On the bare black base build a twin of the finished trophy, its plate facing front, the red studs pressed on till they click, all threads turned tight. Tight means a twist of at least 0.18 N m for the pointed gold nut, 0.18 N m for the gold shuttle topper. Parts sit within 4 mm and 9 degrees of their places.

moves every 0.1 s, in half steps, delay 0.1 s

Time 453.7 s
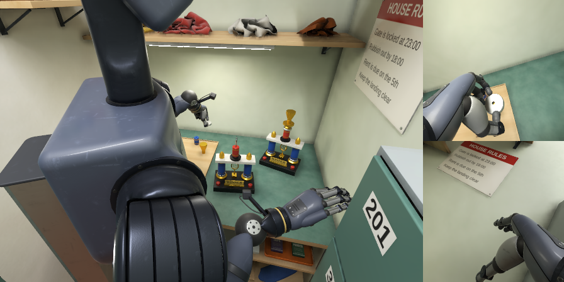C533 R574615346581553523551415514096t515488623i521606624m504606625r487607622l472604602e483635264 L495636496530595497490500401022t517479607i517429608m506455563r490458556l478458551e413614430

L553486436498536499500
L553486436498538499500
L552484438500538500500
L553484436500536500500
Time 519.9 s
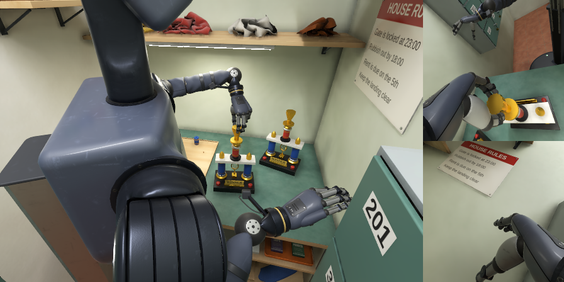C533 R573615346581554523552416514096t515488623i521606624m504606625r487607622l472604602e482635265 L526619459501600500472500596038t516480625i524427625m506427625r490457557l478459552e447580468

Lt497490498i499504499m500505498r500501500
Lt498489498i499505499r500500499l500499499
Lt498490498i499504499r500499498
Lt498490498e509520495
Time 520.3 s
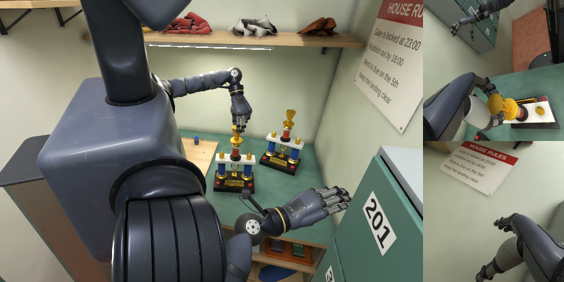C533 R573615346581553523551415514096t515488623i521606624m504606625r487607622l472604602e482635265 L526619459501600500472500596038t516480624i524427625m507427625r490458557l478458552e447580468

Lt498489498l500500499e511534490
Lt499492499i500503500m500504499e511532490
L503498499499494502500t500498500i500501500m500501500e503518493
L503498499501480503500t500501500i500499500m500499500l500500501e490512493
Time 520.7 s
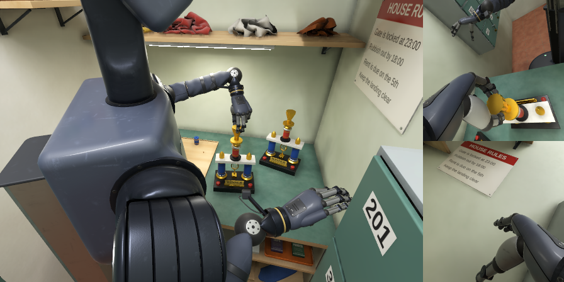C533 R573615346581553523551415514096t515488623i521606624m504606625r487607622l472604602e482635265 L526619459501600499471501596039t516481625i524427625m507427625r490457556l478458551e448586466

L503500499501448503500t500502500i500497500m500498500
L500500500500420500500t500503500i500497500m500496500
L496498498500406500500m500497500e417494485
L496498498500402500500m500499500
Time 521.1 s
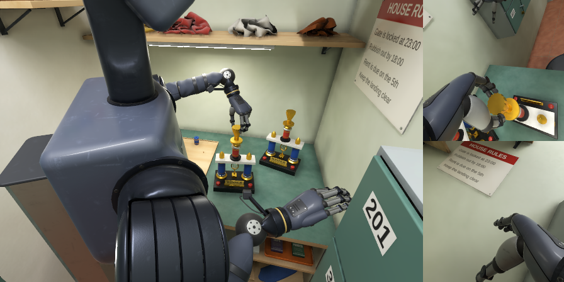C533 R574615346581554523552416514096t515488623i521606624m504606625r487607622l472604602e482635265 L526619459500600500427500568045t516484625i524424625m507423625r490457557l478458552e435585464

L499500497500400500500t500501500r500502504l501502503e442532468
L501500498500398500500t499500500i499499500m499500500r500501504l500501503
L503500499500396500500m500499500r500503504l501502505
L500500500502396501500r500502504l501501504e497526483
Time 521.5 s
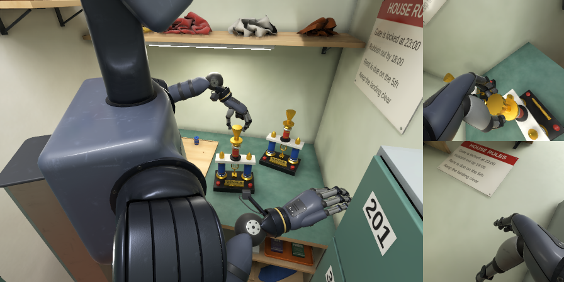C533 R573615346581553523552416514096t515488623i521606624m504606625r487607622l472604602e482635265 L526619459500600500400500499046t515484625i524423625m506423625r490459561l478460556e425591458

L500500500502396501500l501501503
L503500499500396500500r500500502
L503500499499396502500r500500502l500500501
L502500501501398503500
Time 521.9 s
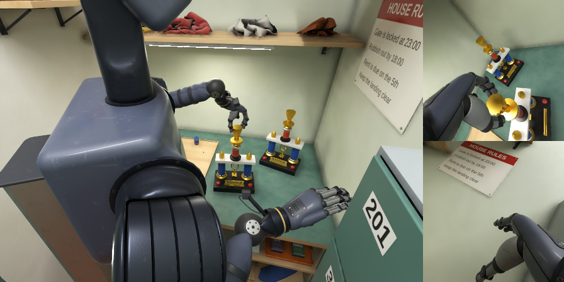C533 R573615346581553523551415514096t515488623i521606624m504606625r487607622l472604602e482635265 L526619458500600499430500429046t515484625i523423625m507422625r490461564l478461559e433595458

L500498500502430501500r500499501e568514509
L500498500502472501500r500499501
hold
hold
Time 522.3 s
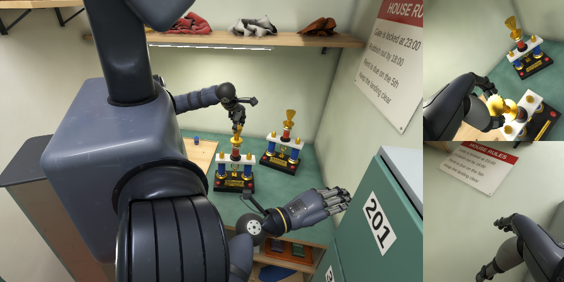C533 R574615346581554523552416514096t515488623i521606624m504606625r487607622l472604602e482635265 L526618459501600500455501411046t515484625i523423625m507422625r490460566l478461559e441597459

L498502499
L501502498
L501500498499502502500t500495500i500505500m500505500
L501500498500508500500
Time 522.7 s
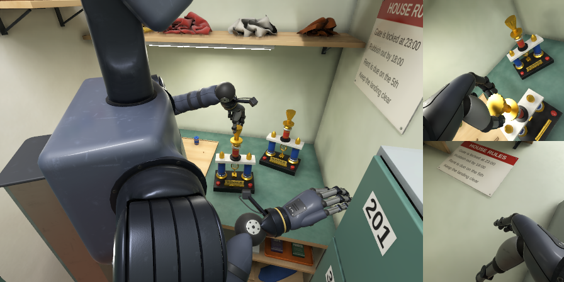C533 R574615346581553523552416514096t515488623i521606624m504606625r487607622l472604602e482635265 L526618459500600500454500411044t515483625i523424625m507423625r490460566l478461559e441597459

L500500500500526500500m500504500
L497500501500562500500t500494499i500501500
L497500501500592500500t501485497i500505499m499505498r500500497l501500498e417462496
L498500499500602500500t501479495i499508498m499508497
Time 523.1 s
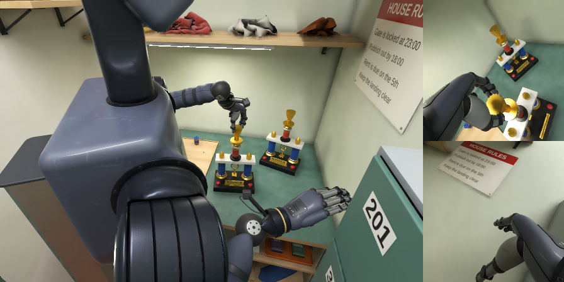C533 R573615346581553523551415514096t515488623i521606624m504606625r487607622l472604602e482635265 L526619458499600500422499437038t516480625i524427625m506426625r490460565l478461559e430591460

L499500502500604500500t500483496m500507498r500500497l501499497
L501500503498604499500i499509498m500509498r500500497
L501500503498604499500t499485497i499508499m500508498l501500498e502480510
L502498501499604497500t499486497r500500497l500500498
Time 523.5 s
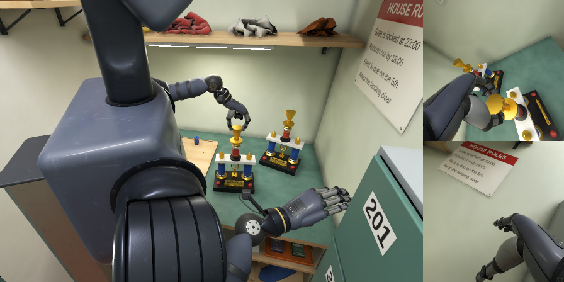C533 R573615346581553523551415514096t515488623i521606624m504606625r487607622l472604602e482635265 L526619458499600500400499510037t516479624i523427625m506426625r490460561l479460555e425586460

L502498501499600497500m500507499l500500498
L503498503498586499500t499487497i500506499m500506499r500499497l500500498
L504498502500572500500t498488498i500505499m500505499l500499498
L502498501500568500500t498489498i500504499m500504499r500499498l500499498e552492517
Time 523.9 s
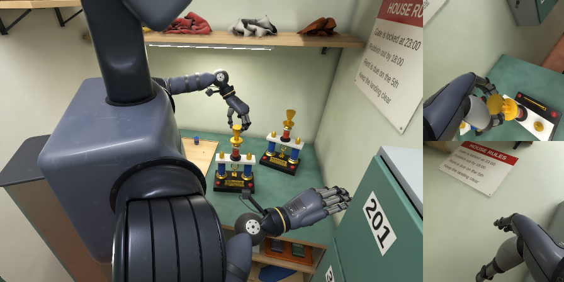C533 R573615346581553523551415514096t515488623i521606624m504606625r487607622l472604602e482635265 L526619459499600500427499568038t516480624i524428625m506427625r490459558l479460553e433577466

L502498501498570499500t497490498m500503499
L502498501498572499500r500499499l500499499
L502498501500562500500
L504498500500534500500t498489498m500505498r499499499
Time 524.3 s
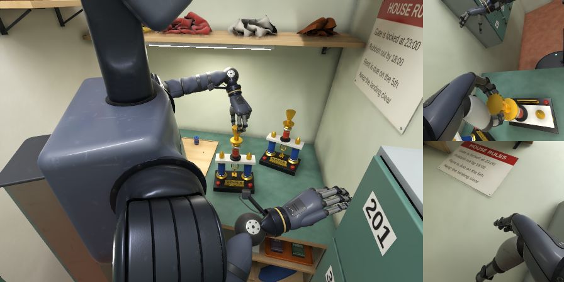C533 R573615346581553523551415514096t515488623i521606624m504606625r487607622l472604602e482635265 L526619459500600500468500595038t515480624i524427625m506426625r490458557l478458551e446582467

Lt498488498i499505499r499499499
Lt498487498i499506499m500506499
hold
L503498499500498500500t499492498i499504499m500504499
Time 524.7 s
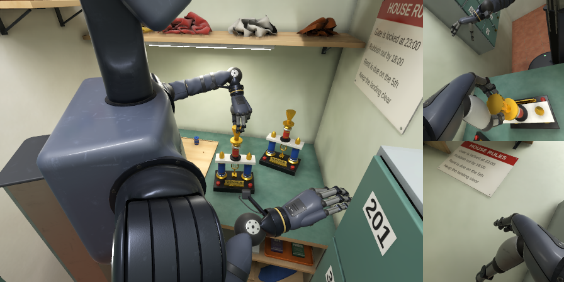C533 R573615346581553523551415514096t515488623i521606624m504606625r487607622l472604602e482635265 L526619459500600500472500596038t516480624i524427625m506426625r490458556l478458551e448583467

L503498499500494500500t500499500i500501500m500501500
L503498499500478500500t500501500i500499500m500499500
L503498499500452500500t500502500i500497500m500497500
L501500498500432500500t500502500i500497500m500497500e435474497
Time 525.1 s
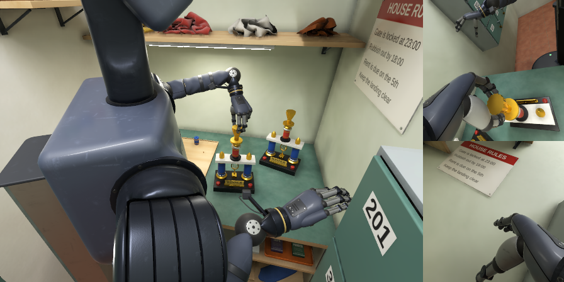C533 R574615346581554523552416514096t515488623i521606624m504606625r487607622l472604602e482635265 L526619459500600500455500589042t516482625i524426625m506425625r490458556l478458551e442580467

L498500499500424500500e434486490
L498500499500424500500
L498498499500426500500t500501500r500500501
L500500500500418500500i500499500r500501502l500500503
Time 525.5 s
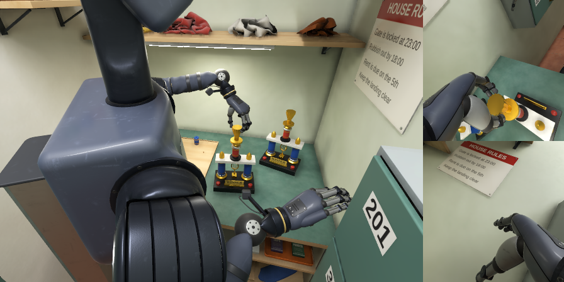C533 R573615346581553523551415514096t515488623i521606624m504606625r487607622l472604602e482635265 L526618459500600500414500551045t516484625i524424625m506423625r490458556l478458551e429580464

L500502500500408500500r500502506l501502505
L501500498500402500500t499500500r500501504l500501503e476532476
L501500498500402500500l501502505
L501500498500402500500m500499500r500500502
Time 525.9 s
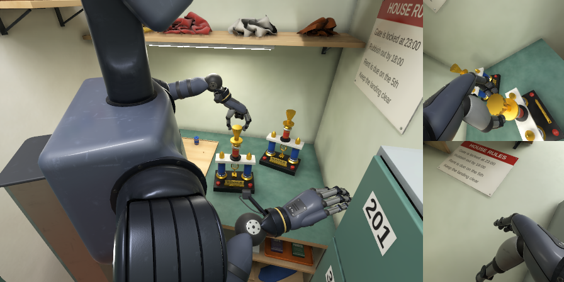C533 R573615346581553523551415514096t515488623i521606624m504606625r487607622l472604602e482635265 L526619459500600500401500483046t515484625i524423625m506423625r490459561l478460556e424586459

L501500498500400500500
L502500501502402501500r500500502l500500502e557496523
L501500503501406503500r500500502
L501500503499418502500r500500502
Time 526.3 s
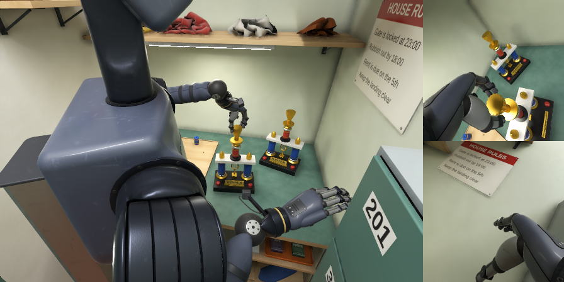C533 R573615346581553523551415514096t515488623i521606624m504606625r487607622l472604602e482635265 L526619459500600500437500422046t515484625i524423625m507422625r490459564l478461560e434587463

L500500500500454500500r500500502
L499500497501486503500
L496500498
hold
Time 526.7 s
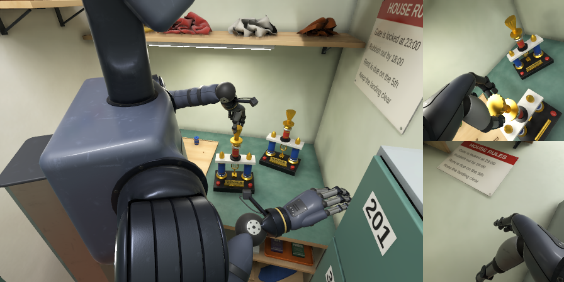C533 R573615346581553523552415514096t515488623i521606624m504606625r487607622l472604602e482635265 L526618459500600500455500411046t515484625i524423625m507422625r490459566l478461560e441591463

hold
L500500500500506500500t500498500i500501500m500502500
L500500500500516500500t500495500i500505500m500505500
L501500498500546500500t500495500m500505500e452480499
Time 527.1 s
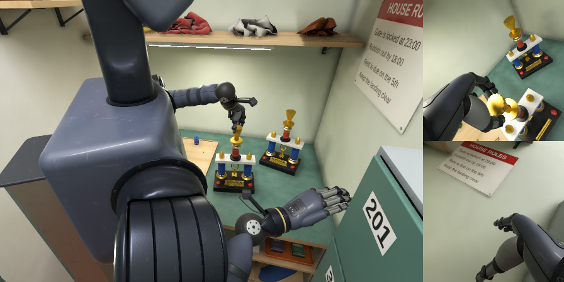C533 R574615346581554523552416514096t515488623i521606624m504606625r487607622l472604602e482635265 L526619459500600500450500413043t515482625i524425625m506424625r490459566l478461560e439589463

L501500498498576499500t500493499i499503500m500503499l501500499e432492485
L497500501500592500500t501484497i499505499m500506498r500500497l501500497
L497500501500600500500t501478495i499508498m500509497e444498479
L501500503500602500500t500482496r500500497l501500497
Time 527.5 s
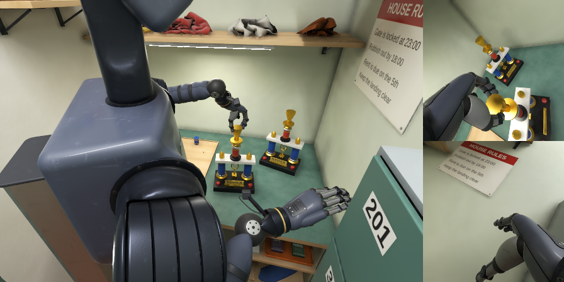C533 R573615346581553523551415514096t515488623i521606624m504606625r487607622l472604602e482635265 L526619458499600500408499461037t517478624i524427625m507426625r490459563l479461557e426587460

L501500503499600497500t499483496i499509498m499510497r500500497l501500497
L501498503499598497500t499485497i499507499m499509498
L501498503498600499500t499486497m500508498r500500497l500500498
L503498503498590499500t498488497i499506499m500507498r500499497l500500498
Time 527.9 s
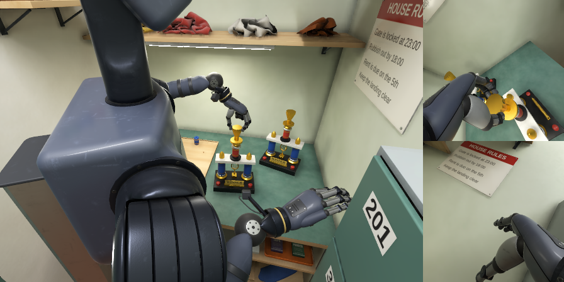C533 R573615346581553523551415514096t515488623i521606624m504606625r487607622l472604602e482635265 L526619458499600500406499534037t516479624i524428625m506426625r490460560l479461554e426580463

L504498502499572497500t498489498i500505500m500506499l500499498
L504498502501560498500t498489498i500504500m500505499r500499498l500499498
L502498501500558500500m500504499r500499498e545482518
L501500503500558500500t497490498i499502499m500503499l500499499e550506511
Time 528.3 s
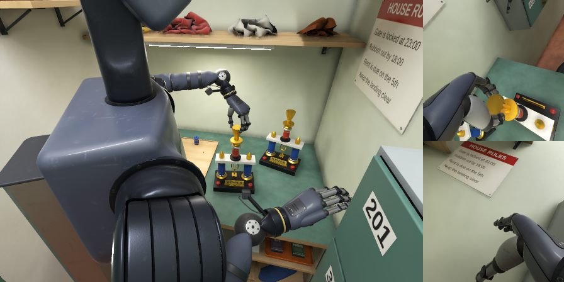C533 R573615346581553523551415514096t515488623i521606624m504606625r487607622l472604602e482635265 L526619458500600500433500574038t516480624i524428626m506427625r490459557l479460552e435573467

L504500502500560500500t497492498r500499499
L504498502500562500500t497493499l500499500
L504498500500550500500t497492499i500504500r499499500
L504498500499526502500t497487497i500506499m500506498
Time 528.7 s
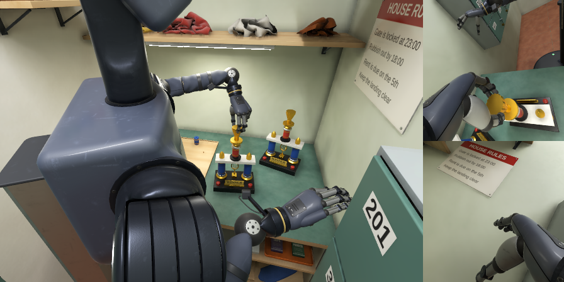C533 R573615346581553523551415514096t515488623i521606624m504606625r487607622l472604602e482635265 L526619459501600500469500595038t516480624i524427625m506426625r490458556l478459552e446581468

Li499506499m500507498
Lt497488498i499505499m500506499
Lt497489498l500500499
L503498499500498500500t498494499i500503499m500503499
L503498499500492500500t500499500i500501500m500500499l500500501
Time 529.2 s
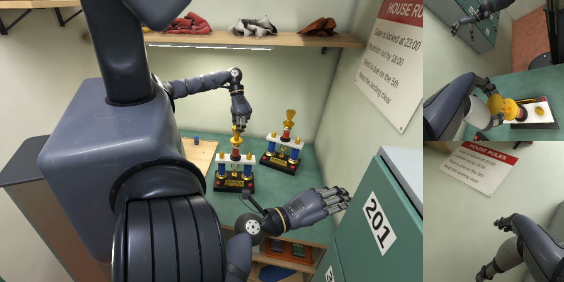C533 R573615346581553523551415514096t515488623i521606624m504606625r487607622l472604602e482635265 L526619459500600500472500596038t516480624i524428625m506427625r489457557l478458551e447581467

L503498499500482500500t500501500i500498500m500498500l500500501
L503498499500466500500t500502500i500497500m500497500
L500500500500456500500t500502500i500497500m500497500e454454506
L497500501502452501500e450428508
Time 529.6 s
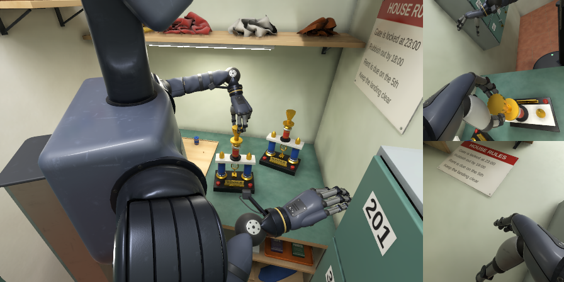C533 R574615346581554523552416514096t515488623i521606624m504606625r487607622l472604602e482635265 L526619459500600500455500589043t516483625i525425625m507424625r489457557l477458552e441576468

L498500499500454500500t500501500i500498500r500501501
L499500497500462500500r500502504l501501503e466436502
L502500496500470500500t499501500i499499500r500500504
L503500499500472500500r500501503l501502505
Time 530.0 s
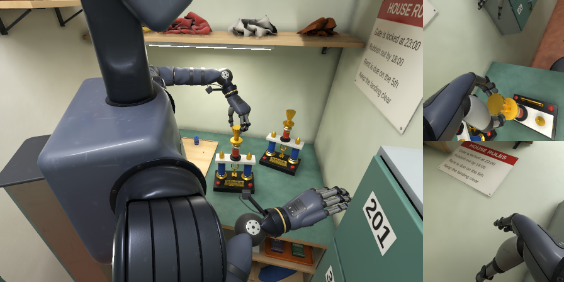C533 R573615346581553523551415514096t515488623i521606624m504606625r487607622l472604602e482635265 L526618459500600500430500571046t516484625i525423625m507423625r490459559l478459554e433564469

L501500503500472500500r500500502
L499500502500474500500r500500502l501501504
L498500499500474500500r500500502l501500502
L498500499500472500500r500500502
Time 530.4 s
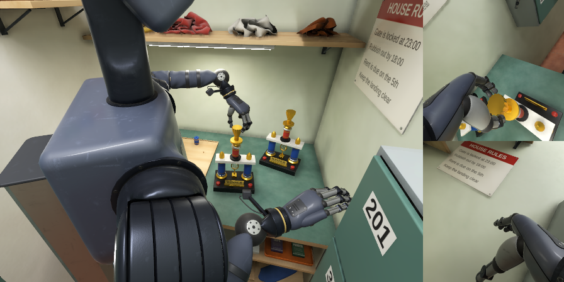C533 R573615346581553523551415514096t515488623i521606624m504606625r487607622l472604602e482635265 L526618459500600500417500555046t515484625i524423625m507423625r490459563l479461558e429572466

L501500498500460500500r500500502l500500501
L501502498500432500500e471542476
L498502499502412501500r500501501e473548473
L498498499502404501500
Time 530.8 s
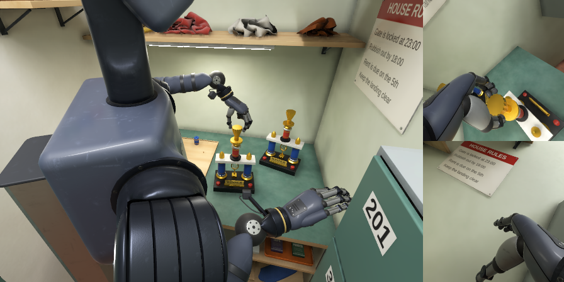C533 R574615346581554523552416514096t515488623i521606624m504606625r487607622l472604602e482635265 L526619459500600500402500518046t515484625i524423625m507423625r490459565l478461560e424581461

L501498498500404500500r500501501
L503500499500406500500
L503500499500408500500
L503500499500416500500e554468531
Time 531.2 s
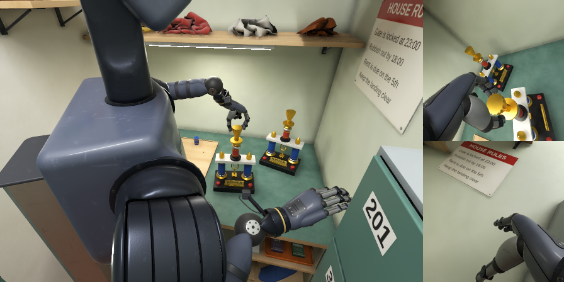C533 R573615346581553523551415514096t515488623i521606624m504606625r487607622l472604602e482635265 L526619458500600499414499450046t515484625i524423625m507423625r490460566l478461560e427580463

L501500503502426501500e559490524
L498498504502434501500
L498498499500454500500
hold
